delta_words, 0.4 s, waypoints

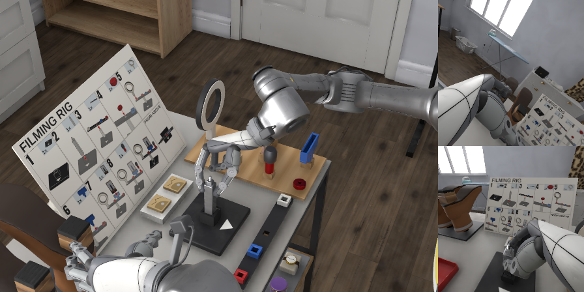R -17 961 981, -27 83 -49, -89 -3 46, 14, tips 16 36 134, 25 66 135, 8 66 135, -11 46 60. L -157 741 639, -15 43 89, 97 -12 22, 104, tips 9 10 133, 25 -112 135, 6 -113 135, -11 -113 131. Base. Camera 1072, 0 65 76, 100 0 0

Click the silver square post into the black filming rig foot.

R down 14 tipaway 0 close 14t504533486i498482493m498483492r500500500 L left 1 down 1 tipaway 0t500500500m500500500 B500500500
